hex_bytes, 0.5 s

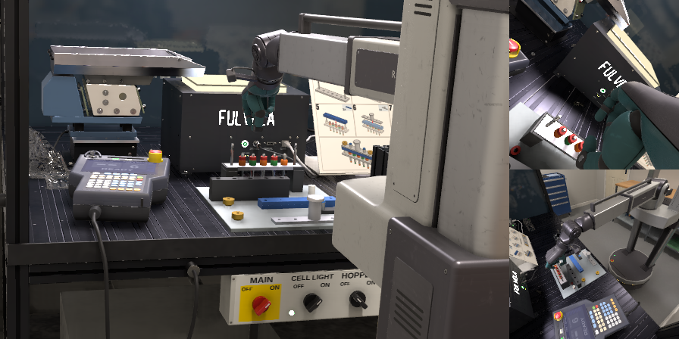R 20 358 1856, 7 99 8, -25 -6 97, 10, tips 18 28 104, 18 68 105, 6 36 87, -9 32 78, -18 32 70. Base. Camera 509, 1 23 97, 100 -6 0

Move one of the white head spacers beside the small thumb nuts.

8ED7BF86972B77E3A1E50800800800800800800800800800800800800800800800800800800
